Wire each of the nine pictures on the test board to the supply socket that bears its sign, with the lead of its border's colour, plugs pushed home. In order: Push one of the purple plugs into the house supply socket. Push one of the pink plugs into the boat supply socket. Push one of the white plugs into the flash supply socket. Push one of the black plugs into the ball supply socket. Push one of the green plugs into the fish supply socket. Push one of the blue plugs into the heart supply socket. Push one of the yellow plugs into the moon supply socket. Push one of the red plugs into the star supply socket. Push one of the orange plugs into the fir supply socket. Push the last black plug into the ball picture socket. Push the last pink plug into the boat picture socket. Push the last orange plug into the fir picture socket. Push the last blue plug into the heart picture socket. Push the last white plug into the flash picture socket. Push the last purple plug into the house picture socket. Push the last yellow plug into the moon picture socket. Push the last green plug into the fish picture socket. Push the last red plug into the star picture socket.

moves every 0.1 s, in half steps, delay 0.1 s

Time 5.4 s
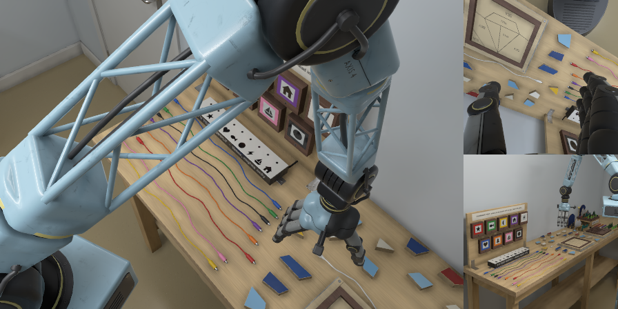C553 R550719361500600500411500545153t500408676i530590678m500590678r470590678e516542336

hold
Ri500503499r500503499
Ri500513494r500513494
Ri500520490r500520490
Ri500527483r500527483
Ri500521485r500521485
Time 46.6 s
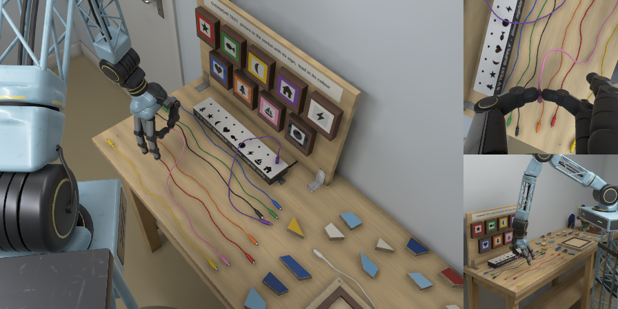C553 R459752472545589491445519418004t500484659i530595676m500511660r470595676e423578448

R617476473470488451500
R619478476469490453500
R622486477471490457500
R621494480473492460500
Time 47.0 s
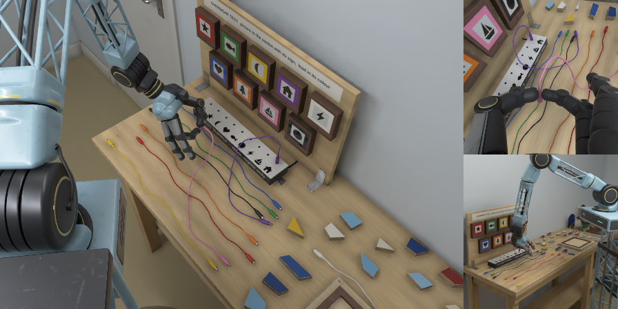C553 R484747467570568479458516411004t500484659i530595676m500511660r470595676e419589453

R623502483474494464500
R625510486476496468500
R628518490478494471500
R622526491481494474500e531602525
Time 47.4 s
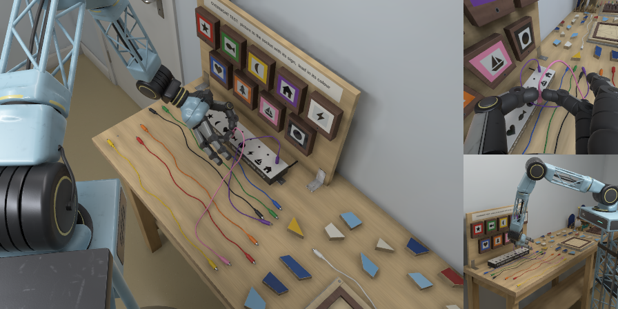C553 R509748464584547472464509407004t500484659i530595676m500511660r470595676e421606459

R610532492485496477500
R591536492488498482500
R565540493492498488500
R539536493496498493500
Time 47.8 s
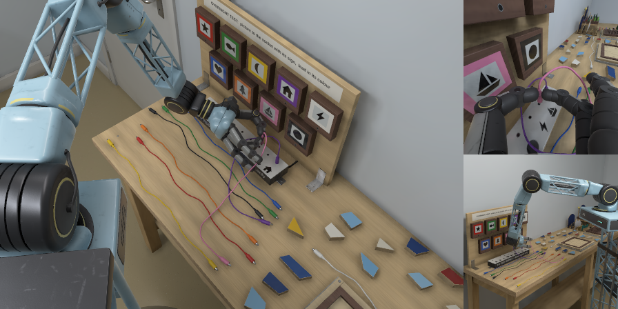C553 R529756463589533469466505406004t500484659i530595676m500511660r470595676e428624462

R518530495
R506520498t500520486i500499501m500472480r500499500
R500510500t500517489i500496502m500476485r500496502
R500504500t500513491i500493503m500481489r500493503
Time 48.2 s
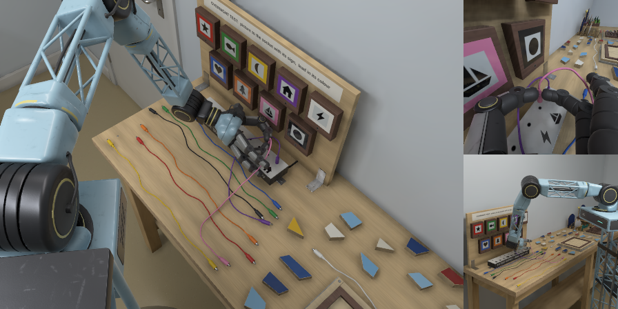C553 R531759462590532470467505406004t500484659i530593677m500511661r470592677e429630463

Rt500510493i500495502m500485492r500496502
Ri500500499r500501500
Rt500511494i500503499m500483490r500503499
hold
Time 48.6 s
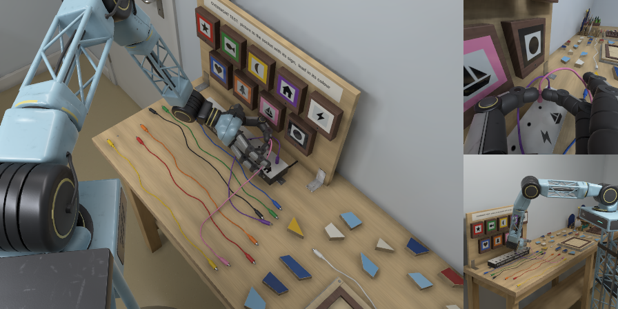C553 R531759462590532470467505406004t500485659i530592677m500512661r470592678e429630463

Ri500503499r500503499
R500506500497500499500
R500516500496498498500
R500524500496498498500
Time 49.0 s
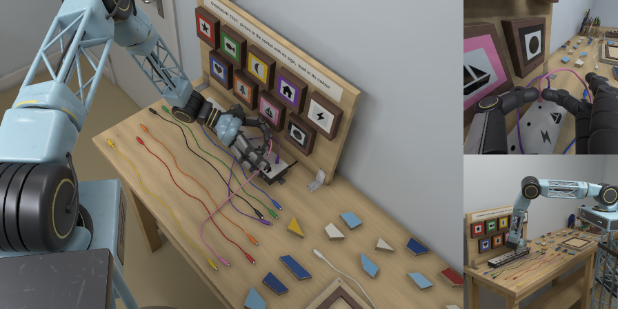C553 R531761462590531470467503406004t500485659i530594677m500512661r470594677e429632463

R498522501
R500516500
R500514500
R500512500
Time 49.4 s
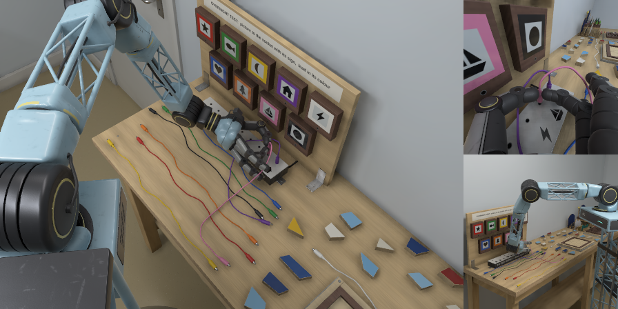C553 R531765463590530470468503405004t500485659i530594677m500511661r470594677e429636463

R500510500
R500508500t500512493i500501500m500481489r500500499
Rt500514491m500478486
Rt500516490m500476484
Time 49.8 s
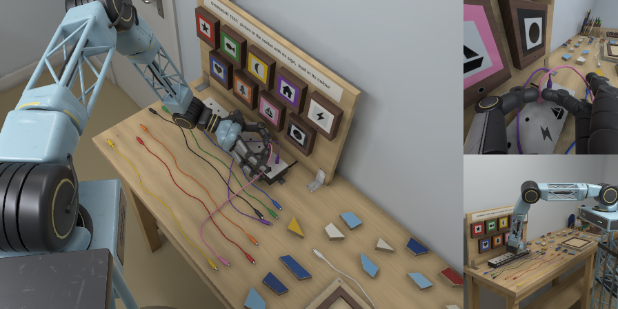C553 R531766463590530470468503405003t500485659i530595676m500511661r470594676e429637463

R499504498t500518488m500473480
Rt500520487m500470478
Rt500520486m500469477
Rt500521485m500468475
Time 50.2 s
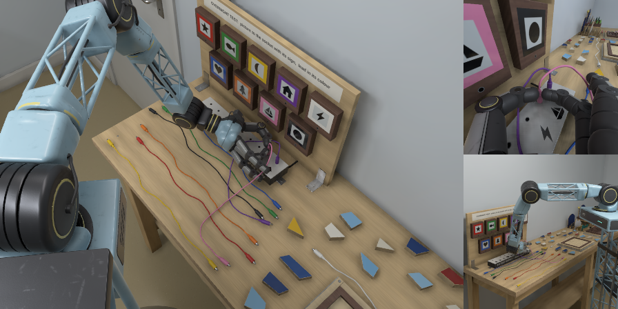C553 R531766463590530470468503405003t500485659i530595677m500511661r470594676e429637463

Rt500522485
hold
R497508499
R497512499
R499516498
R499520498
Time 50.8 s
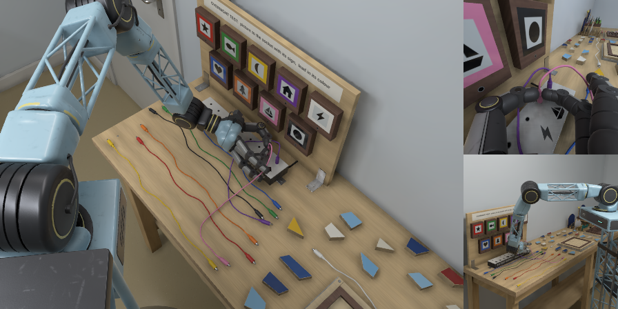C553 R531766463591530470468503405003t500485659i530595677m500511661r470594676e429639463

R502516499
hold
R500510500
R499506498
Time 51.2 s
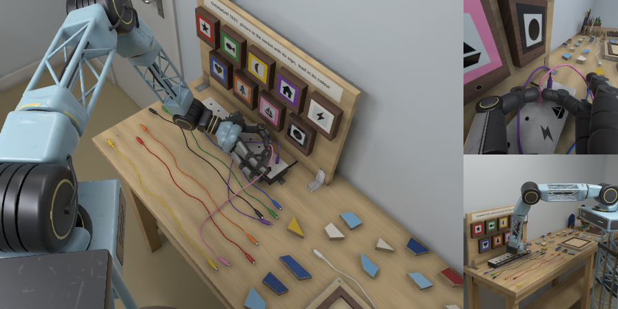C553 R531767463591530470468503405003t500485659i530595677m500511661r470594676e429639463

R497504499
hold
hold
R499504498498500501500t500520486i500501499m500469476r500502500
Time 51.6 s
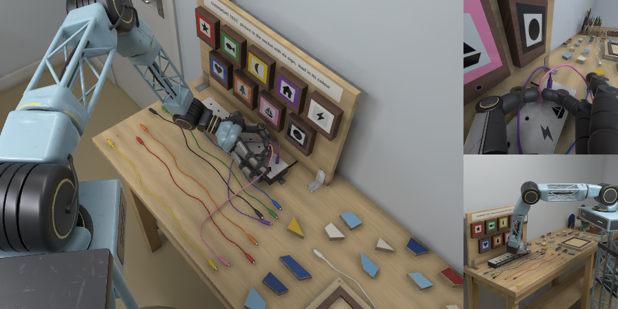C553 R531767463590530470468503405003t500485659i530595676m500511662r470595676e429639463

Rt500512491i500512494m500480485r500511495
Rt500500497i500517491m500498495r500521488
Rt500493500i500521487m500507499r500522486
Rt500493500i500515489m500509499r500516489
Rt500493500i500512491m500509501r500512491
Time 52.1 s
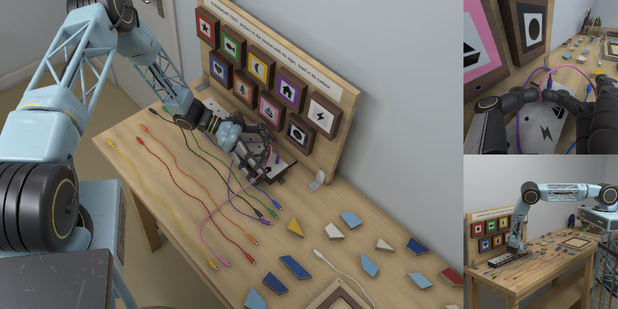C553 R531767462590531470468503405009t500482658i530614666m500514659r470616664e429639463

R500500500t500497499i500508493m500504500
Rm500501500
Rt500501500m500499500
R500498500
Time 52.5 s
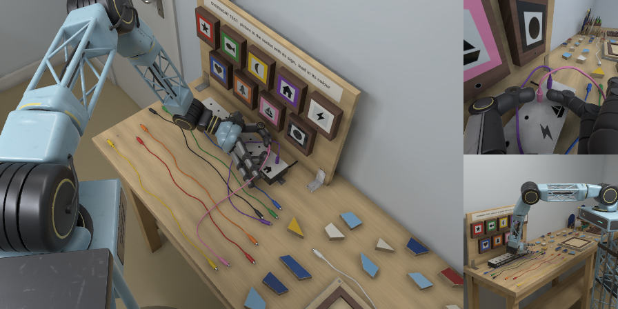C553 R531767463590531470468502405019t500478657i530624657m500520660r470625657e430639463

hold
R496496501
R492496503
R483492507
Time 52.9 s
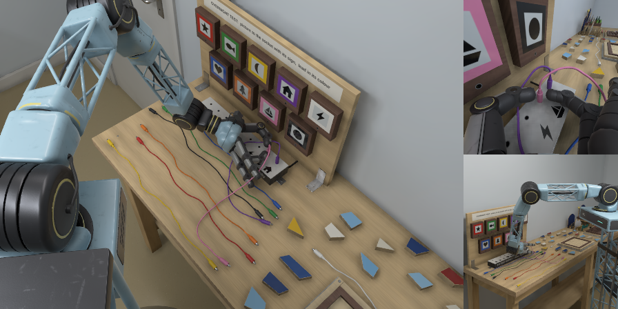C553 R530767463590531470468503405017t500479658i530624657m500519660r470625657e429638463

R471486510
R450478519501498502500e477470501
R434470527502496503500
R417458534503492505500
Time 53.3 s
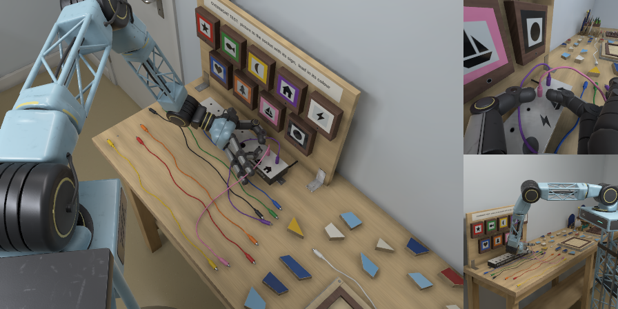C553 R523764466590531471469503405017t500479658i530624657m500519660r470625657e424632463

R408446532504488509500
R411430518504486514500
R425420499504484517500
R442416481505486518500e447372468
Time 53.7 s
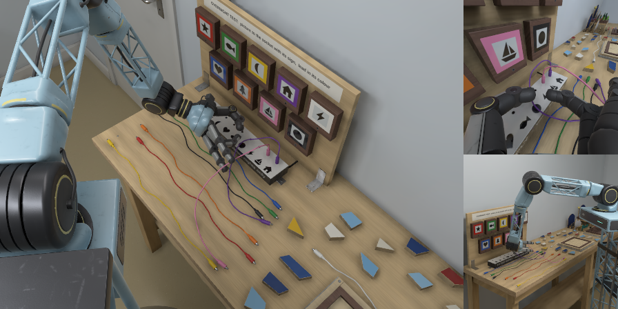C553 R505752471590539480477504403017t500479658i530624657m500519660r470625657e412612460

R454414470506488520500
R472420458508492523500
R491432443507494529500
R522456428509498535500
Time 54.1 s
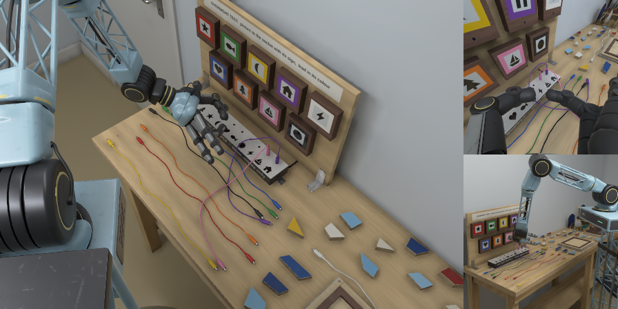C553 R496736464584553490485506401017t500479658i530624657m500519660r470625657e407585451

R547482416511506538500
R562502413511512538500
R566512423510514537500e612452469
R563516429510516534500e620462468
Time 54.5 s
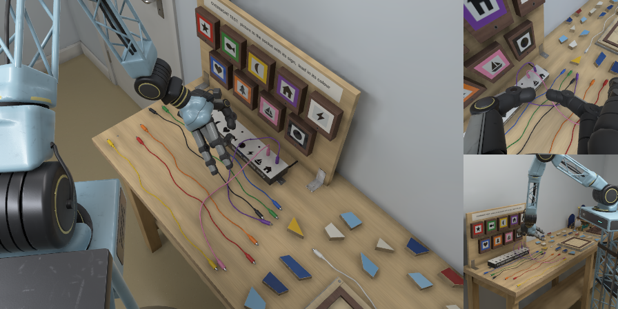C553 R505733448567574492479509403017t500479658i530624657m500519660r470625657e425571444

R556514436511516531500
R549512444510516527500
R543510452511516524500
R542510455511516524500
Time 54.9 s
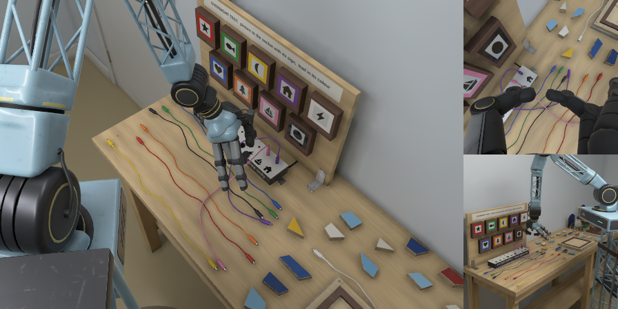C553 R516736434548587492465511407017t500479658i530624657m500519660r470625657e448566436

R544510454511514524500
R541510454510514522500
R541510454510516522500
R540510455511516524500
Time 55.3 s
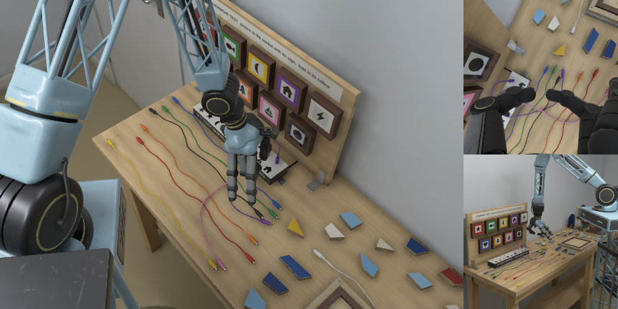C553 R525739425533594494453511412017t500479658i530624657m500519660r470625657e468562425

R541510454513516523500
R548512446514516524500
R553516439513518527500e587512440
R557520434515520531500e581524451
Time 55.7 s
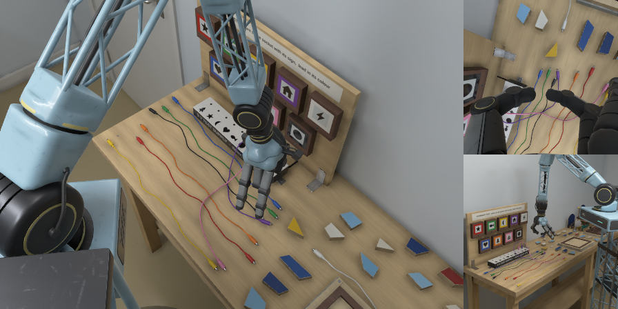C553 R532741416519598498443510419017t500479658i530624657m500519660r470625657e487563412

R564528426517520532500e589540450
R578540412518522534500
R583556404518522534500
R580570406518520531500
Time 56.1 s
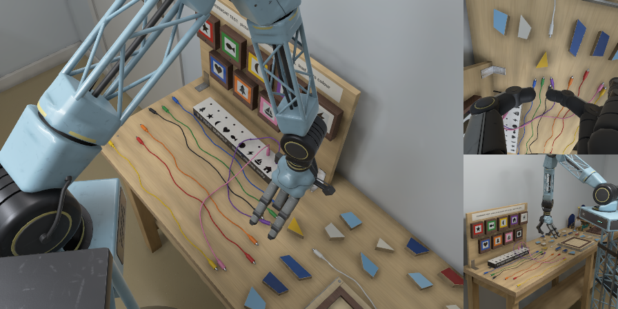C553 R546748400496600508429503429017t500479658i530624657m500519660r470625657e507574402

R569574416518516527500
R560574424515514523500
R548562442513510516500
R533546459509508511500
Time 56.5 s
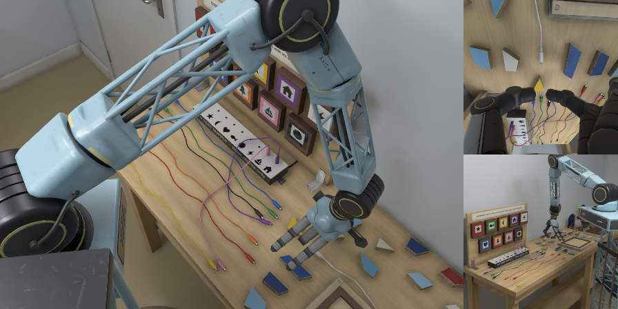C553 R560764383478595521421496438017t500479658i530624657m500519660r470625657e526595388

R519526478506504506500
R508514490e514516478
Re506502487
hold
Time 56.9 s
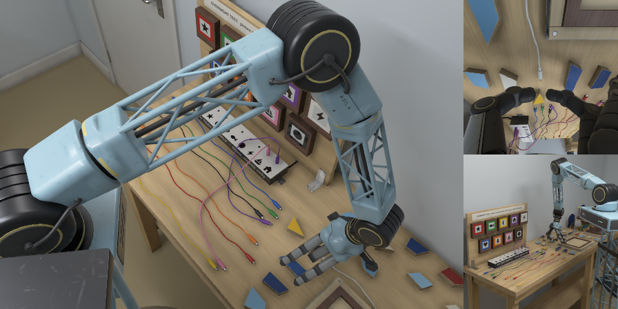C553 R563768380476594524420495440017t500479658i530624657m500519660r470625657e530599383

hold
hold
hold
R501512497498500501500
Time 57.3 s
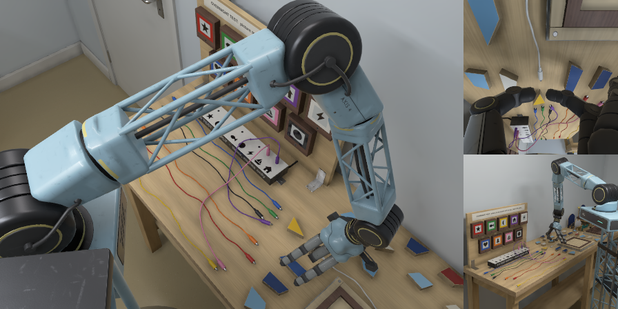C553 R563768380476594524420495440017t500479658i530624657m500519660r470625657e530599383

R502526496498500504500
R503544493496500508500
R504552492494502509500
R503550493
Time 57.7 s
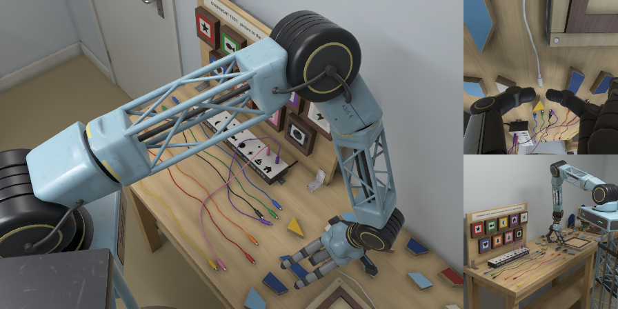C553 R563775379472593522420490440017t500479658i530624657m500519660r470625657e532609386

R503538498497500502500
R502526499
R498518501
hold
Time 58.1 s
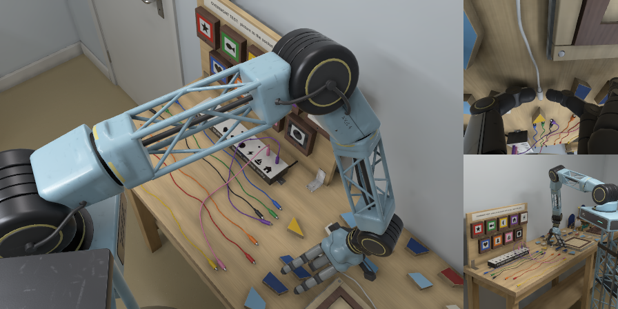C553 R563782378470593520421488440017t500479658i530624657m500519660r470625657e533615387

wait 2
R500500500
hold
R502502499
R502502496
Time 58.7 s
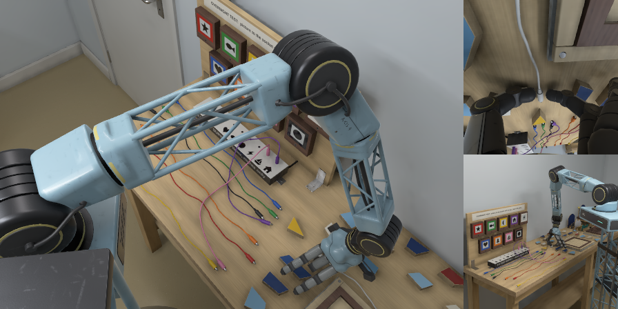C553 R564782378471593520421488440017t500479658i530624657m500519660r470625657e533615386

R502502496
Rt500499501
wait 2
Rt500502500m500497500
Rt500504500m500495500
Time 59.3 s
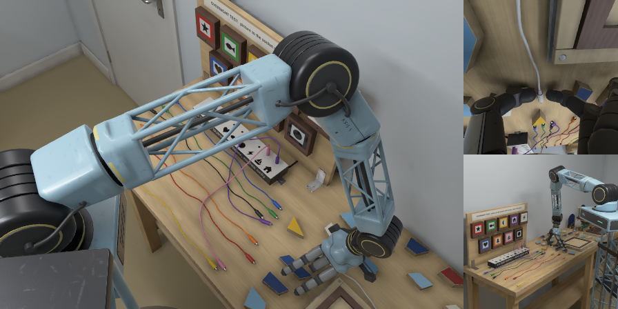C553 R564782378471593520421488440016t500480657i530624657m500519660r470625657e534615386

Rm500495500
Rt500504500m500495500
Rm500495500
Rt500503501m500495500
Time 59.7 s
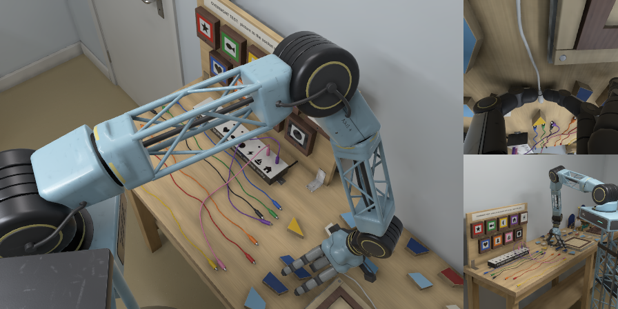C553 R564782378471593520421488440005t500484657i530624657m500512660r470625657e534615386

Rt500500501m500499500
Rt500501499i500498502m500495497r500499501
Rt500504497i500494505m500490494r500495504
Rt500507496i500493506m500487492r500492507
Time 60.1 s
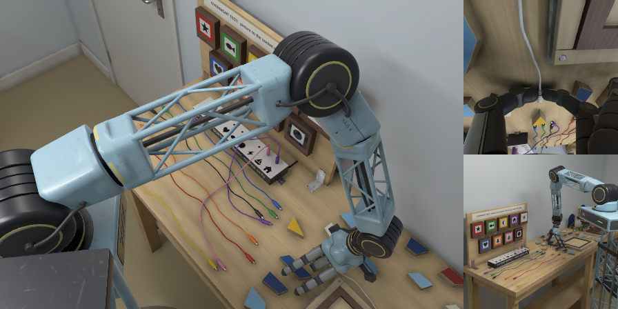C553 R564782378471593520421488440005t500484657i530621660m500512660r470622660e534615386

Rt500507496i500492506r500493506
Rt500508496i500492506m500486492r500492506
Ri500492506r500491506
Rt500507496i500492505m500487492r500492505
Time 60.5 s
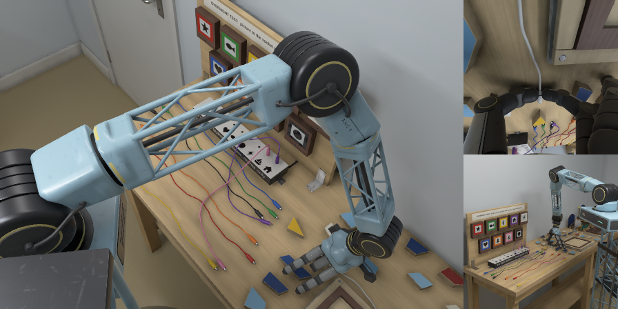C553 R564782378471593520421488440004t500484658i530613666m500512660r470612667e534615386

R498498501t500508496i500492505m500486492r500492505
R498490501i500492505r500492505
R501476502i500492505r500492505
R500460500t500507496i500492505m500488493r500494503
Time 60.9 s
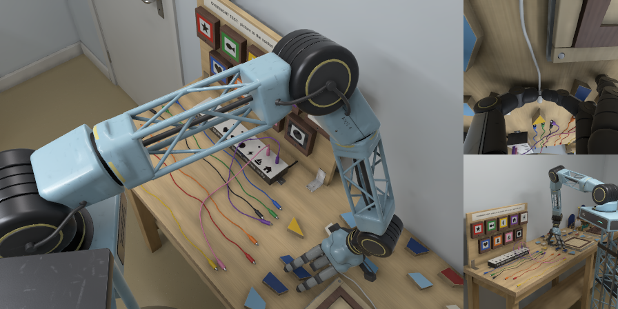C553 R564780378471593520421488440004t500484658i530605671m500511660r470603673e533614387

R500460500t500505497i500492504m500492496r500496502
R500476500t500504497m500494496r500497501
Ri500496502r500497501
R502500499i500496502r500497501
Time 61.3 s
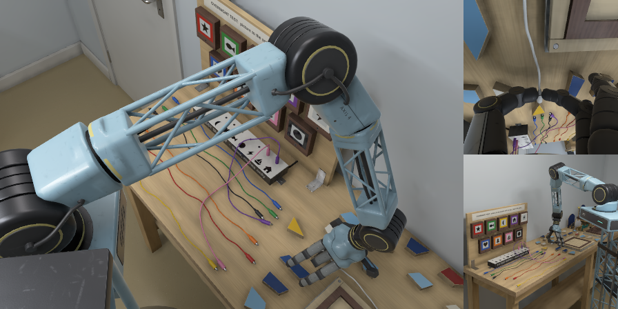C553 R564775378471593520421488440005t500484658i530597675m500511660r470598675e532609387

Rt500504498i500497501r500497501
hold
hold
R500494500t500505497i500502499m500492496r500501500
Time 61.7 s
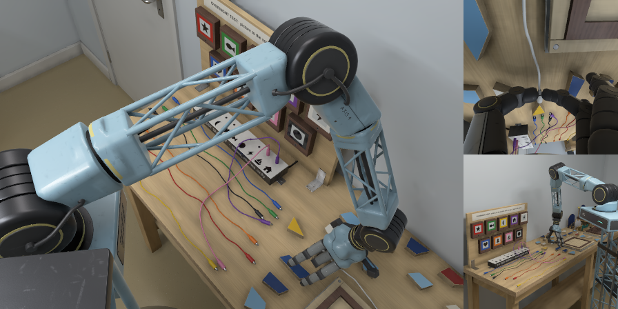C553 R564775378471593520421488440005t500484658i530594676m500511660r470595676e532609387

R500488500t500508495i500504498m500488493r500503499
R500480500t500510494i500502499m500485491r500502499
R500478500r500499500
R500476500i500499501
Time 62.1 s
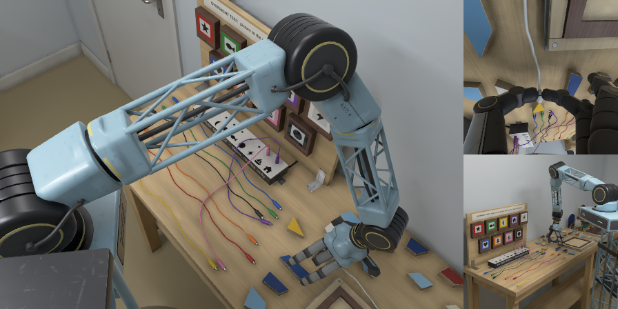C553 R564771378471593520420488441004t500484658i530597675m500511660r470596676e531606387

R497474499i500498501
R497470499e494472494
R498470501
R500480500
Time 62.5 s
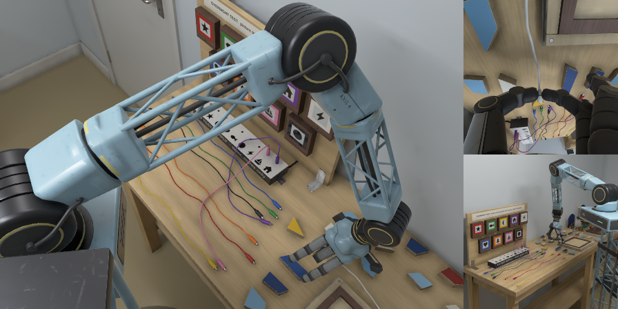C553 R564766378471593520420488441004t500484658i530595676m500511660r470595676e530601387

hold
hold
hold
R502490499
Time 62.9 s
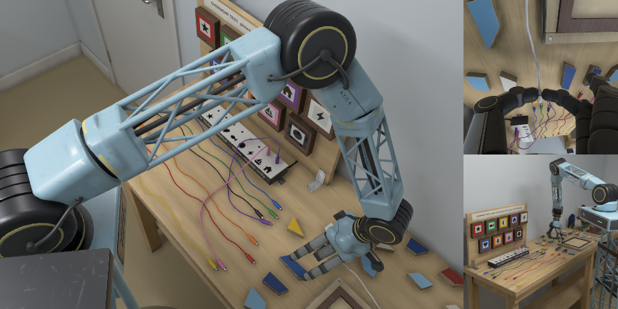C553 R564765378471593520421488440004t500484658i530595676m500511660r470595676e529601387

R505480497499500503500
R511462491496500505500
R516448485494500506500
R523426480494500506500
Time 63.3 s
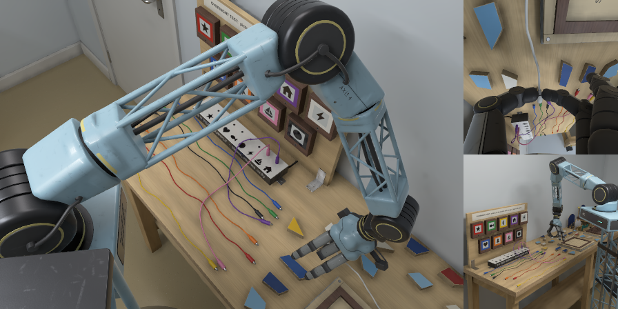C553 R566758376468593518421485441004t500484658i530595676m500511660r470595676e528598388

R528408474496500508500t500512492m500482489r500499500
R533392471496500508500t500514491m500479487
R537384468496500508500t500516490m500476485e483448485
R538378467t500518488m500474482
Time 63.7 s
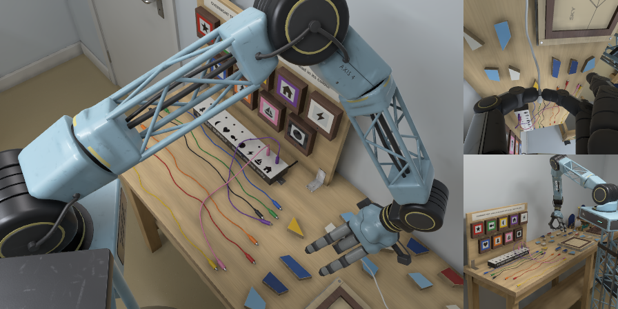C553 R574734370464592515422479442004t500484658i530595676m500511661r470594676e524588387

R539372465496500505500t500520486m500471479
R539372462496500505500t500520485m500470477
R539372465497500507500
R539374465497498507500
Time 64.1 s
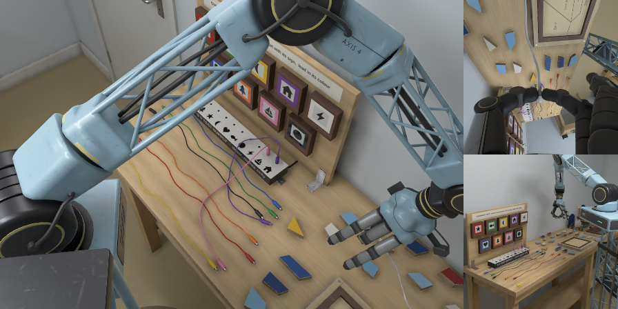C553 R581708362461591513422475442004t500484658i530595676m500511661r470594676e520577383

R541372464497500507500e491464468
R539372465496500505500
R537374466498500504500
R530382473499498506500
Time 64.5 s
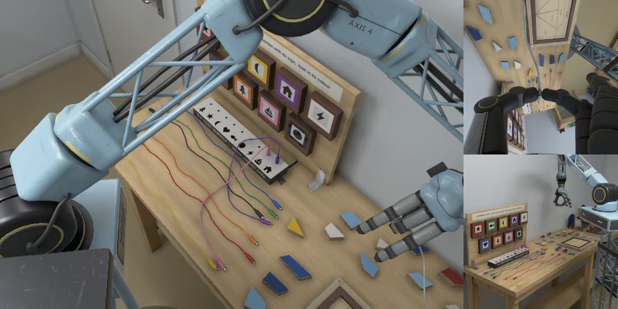C553 R588685356459590511423472443004t500484658i530595676m500511661r470594676e518570378

R525390476497500507500
R516402485
R508410494498500504500
R500418500498500504500
